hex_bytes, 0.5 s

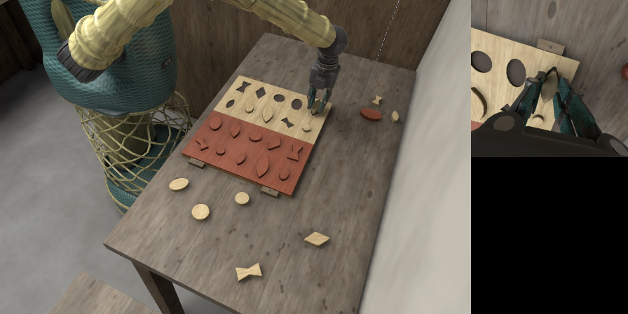R 276 798 873, 0 100 -1, 90 0 -44, 27. Base. Camera 852, 0 78 62, 100 0 0

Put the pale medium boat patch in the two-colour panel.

8248058B47E880C7D7FDA800800800
